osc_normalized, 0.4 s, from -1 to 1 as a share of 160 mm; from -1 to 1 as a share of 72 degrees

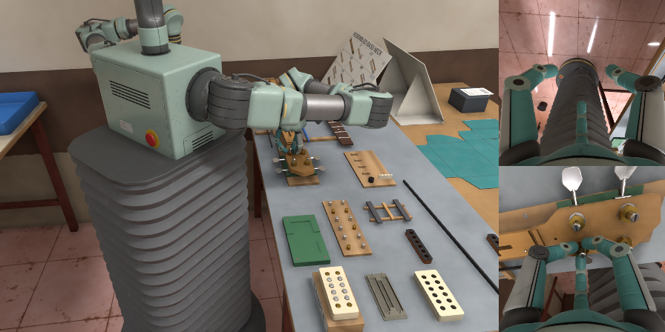R 409 -132 56, 1 1 -100, -100 -9 -1, 15, tips 0 -15 144, 16 -1 144, -15 6 145. L 379 372 188, 0 -1 -100, 98 -18 1, 80, tips 0 48 147, 42 -24 146, -41 -24 146. Base. Camera -516 -736 709, 64 54 -55, 64 -77 -2

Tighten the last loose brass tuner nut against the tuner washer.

[0.004, 0.000, 0.001, 0.000, 0.000, 0.000, 0.50, 0.000, -0.025, 0.003, 0.009, 0.041, 0.004, -0.009, 0.009, 0.002, 0.001, 0.001, -0.001, 0.000, 0.000, 0.000, -0.13, 0.000, 0.000, 0.000, 0.000, 0.000, 0.000, 0.000, 0.000, 0.000, 0.000, 0.000, 0.000]
